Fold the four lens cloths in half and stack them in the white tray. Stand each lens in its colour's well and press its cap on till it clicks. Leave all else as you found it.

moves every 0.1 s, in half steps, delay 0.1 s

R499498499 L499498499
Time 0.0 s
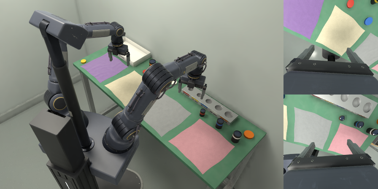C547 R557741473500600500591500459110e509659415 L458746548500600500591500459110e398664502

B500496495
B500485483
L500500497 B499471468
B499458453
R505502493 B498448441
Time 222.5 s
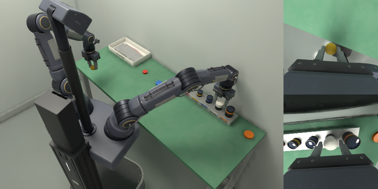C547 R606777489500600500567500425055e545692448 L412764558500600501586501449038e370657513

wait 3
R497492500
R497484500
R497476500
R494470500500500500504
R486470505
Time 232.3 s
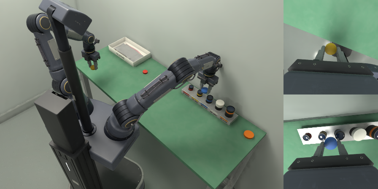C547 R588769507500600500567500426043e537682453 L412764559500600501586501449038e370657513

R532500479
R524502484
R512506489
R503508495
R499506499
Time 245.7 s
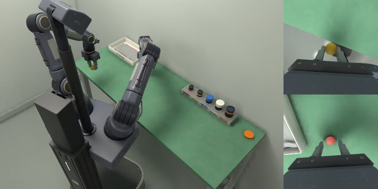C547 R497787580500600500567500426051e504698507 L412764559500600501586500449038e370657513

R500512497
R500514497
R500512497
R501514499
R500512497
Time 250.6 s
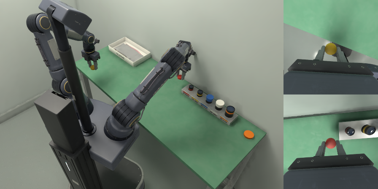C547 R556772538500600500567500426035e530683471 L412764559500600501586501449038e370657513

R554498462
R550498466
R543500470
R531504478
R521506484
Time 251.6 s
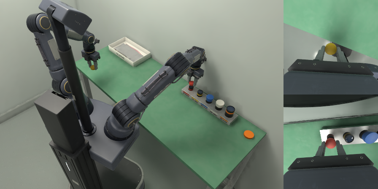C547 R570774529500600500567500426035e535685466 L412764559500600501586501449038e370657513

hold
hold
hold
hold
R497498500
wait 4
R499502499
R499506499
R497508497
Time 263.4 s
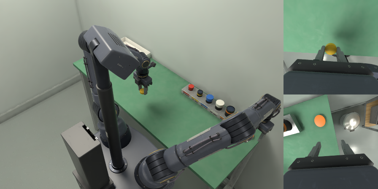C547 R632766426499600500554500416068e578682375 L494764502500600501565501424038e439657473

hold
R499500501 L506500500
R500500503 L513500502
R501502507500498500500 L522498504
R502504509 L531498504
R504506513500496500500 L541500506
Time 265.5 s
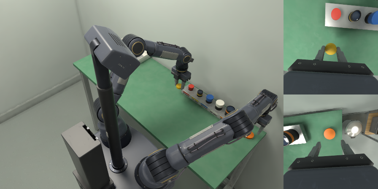C547 R638776442500600500565500424068e584695389 L550765513500600500566500425038e485673486

R502520509 L571500514
R500520506 L570500512
R499522501 L570502509
R499522499 L568506506
R499520499 L559512500
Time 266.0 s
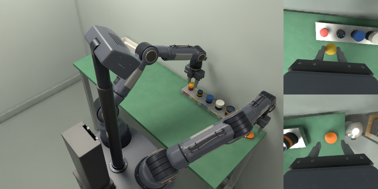C547 R639782445500600500566500425068e586700392 L572766517500600500567500425038e504689487

R497518500 L546516494
R497514500 L532520493
R496512498 L517522495
R497508500 L507520499
R497504500 L500516500
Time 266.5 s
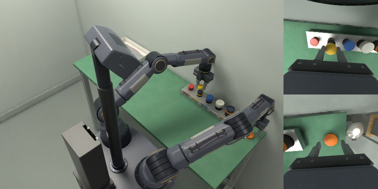C547 R639786445500600500566500425068e587701392 L582770516500600500567500425038e510697485

L497508500
hold
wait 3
L497502500
L497504500
L496506498
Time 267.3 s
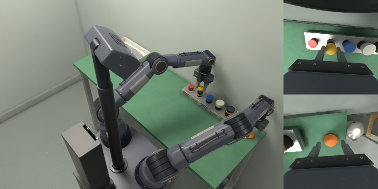C547 R639787445500600500566500425068e587702392 L582773516500600500567500425038e511698486

L496506498
L497506500
L497506500
L497506500
L496506498
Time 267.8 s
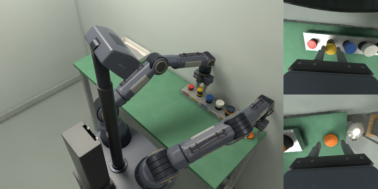C547 R639787445500600500566500425068e587702392 L582775516500600500567500425038e511699486

L496508498
L497506500
L497506500
L497506500
L497506500
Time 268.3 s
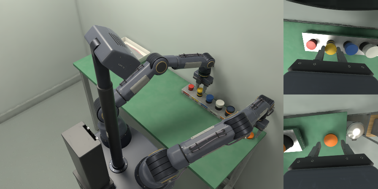C547 R639787445500600500566500425068e587702392 L582777516500600500567500425038e511699486

L497506500
L497504500
L497506500
L497506500
L499506499
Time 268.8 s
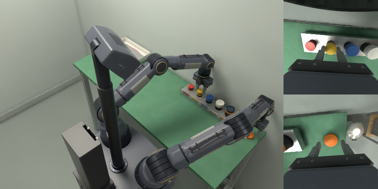C547 R639787445500600500566500425068e587702392 L582779516500600500567500425038e512700486

L497506497
L497506500
L497506500
L497498500
hold
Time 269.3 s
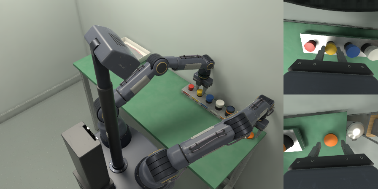C547 R639787444500600500566500425068e587702392 L582780516500600500567500425038e512701486

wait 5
L497500497
L497502497
hold
L497504500
L497506500
hold
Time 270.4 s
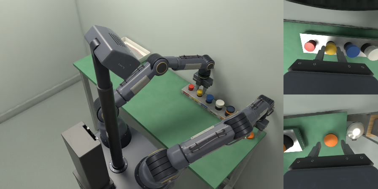C547 R639787445500600500566500425068e587702392 L582780516500600500567500425038e512701486

L497508500
L497510500
hold
L496512498
hold
L496514498
hold
L496516498
hold
L496518498
hold
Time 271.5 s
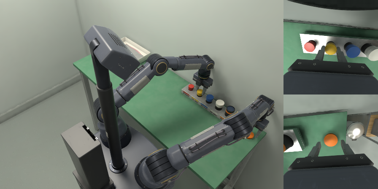C547 R639787444500600500566500425068e587702393 L582780516500600501567500425038e512701486

hold
L496514498
L496510498
L496506498
L496502498
L496496498
L496494498
L497492497
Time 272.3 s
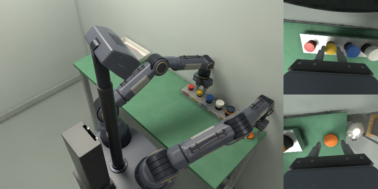C547 R640787445500600500566500425068e587702392 L582780516500600500567500425038e512701486

hold
L497496500
hold
hold
hold
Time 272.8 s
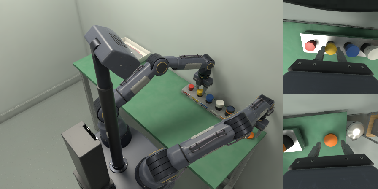C547 R639787445500600500566500425068e587702392 L582780516500600500567500425038e512700486

hold
L497500500
L496502498
L496502498
L497502500
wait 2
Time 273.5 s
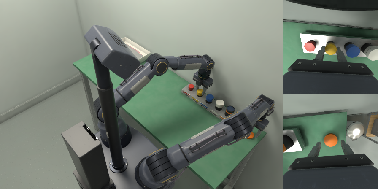C547 R639787445500600500566500425068e587702392 L582780516500600500567500425038e512701486

hold
L497500497500500500514
L497500497500500500509
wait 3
L497498500
hold
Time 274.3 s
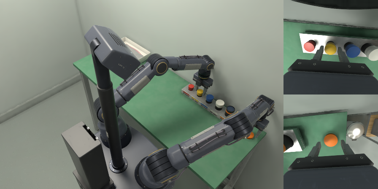C547 R639787445500600500566500425068e587702392 L582781516500600500567500425047e512701486

hold
L497490500
L497478500
L497464500
L496454501
L487446501
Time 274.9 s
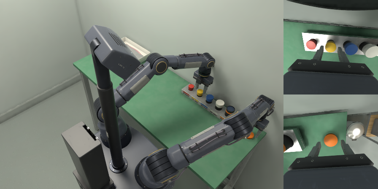C547 R639787445500600500566500425068e587702392 L582774516500600500567500425047e511698486

L473446497
L448460496
L425480492
L413492490
L410492490
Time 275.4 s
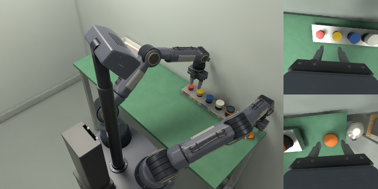C547 R639787445500600500566500425068e587702392 L570766515500600500567500425047e502686486

L410492490
L413492490
L413492490
L411492491
L410494490
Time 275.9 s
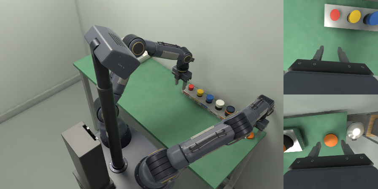C547 R639787445500600500566500425068e587702392 L547764512500600500567500425047e484671485

L411494488
L414492488
L413492490
L414492491
L421494490
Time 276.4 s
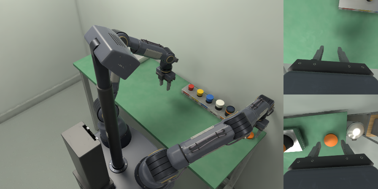C547 R639787445500600500566500425068e587702392 L524763510500600500567500425047e465663482

L433494491
L445494493
L459496494
L473498497
L485498498
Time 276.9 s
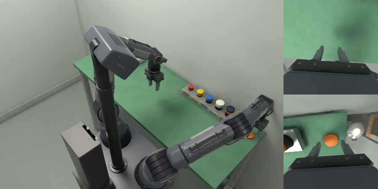C547 R639787445500600500566500425068e587702393 L509762508500600500567500425047e451659478

hold
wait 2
R499500499
R499504499
R499510499
R499512499
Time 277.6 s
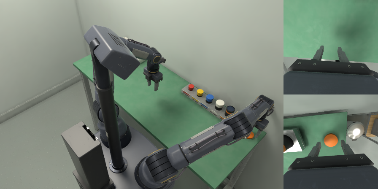C547 R639788445500600500566500425068e587702393 L508762508500600500567500425047e451659478

R499514499
R499514499
R499512499
R499512499
R499510499
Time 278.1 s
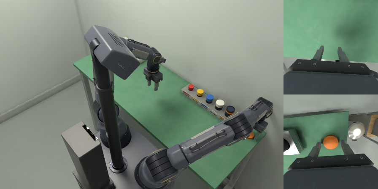C547 R640792445500600500566500425068e588704393 L508762508500600500567500425047e451659478

R499508499
hold
hold
R497498500500498500460
R497498500500498500460
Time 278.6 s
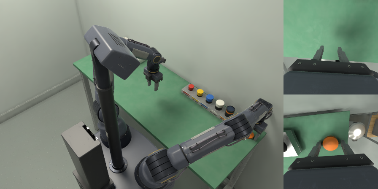C547 R640794445500600500566500425068e588705393 L508762508500600500567500425047e451659478

R499498499500500500460
R499498499
R499498499500500500460
R499498499500500500460
R499498499501500499490
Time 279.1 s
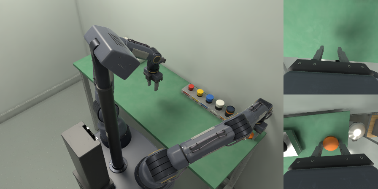C547 R640794445500600500567500426052e588705393 L508762508500600500567500425047e451659478

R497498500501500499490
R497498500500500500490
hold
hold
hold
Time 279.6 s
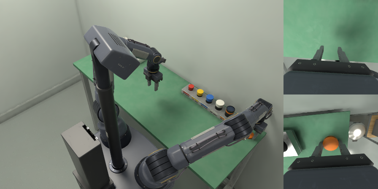C547 R640794445500600500567500426052e588705393 L508762508500600500567500425047e451659478

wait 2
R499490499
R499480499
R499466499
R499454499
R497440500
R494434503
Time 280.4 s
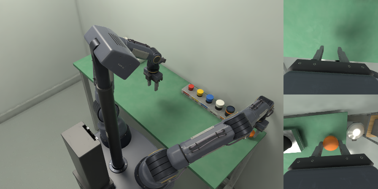C547 R640787445500600500567500426052e587702393 L508762508500600500567500425047e451659478

R488436514
R480442526
R473448535
R468452542
R465462548
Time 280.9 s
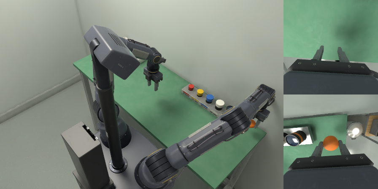C547 R635770451500600500567500426052e582695396 L508762508500600500567500425047e451659478

R462476550
R460488552
R459494556
R457500557
R460500555
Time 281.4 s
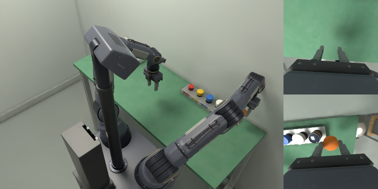C547 R626766464500600500567500426052e578695403 L508762508500600500567500425047e451659478

R465500548
R472502538
R482506522
R490510509
hold
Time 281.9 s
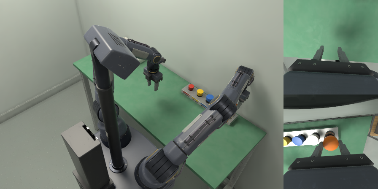C547 R618767476500600500567500426052e575697411 L508762508500600500567500425047e451659478

hold
hold
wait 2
R500500500
R500504500
R499506499
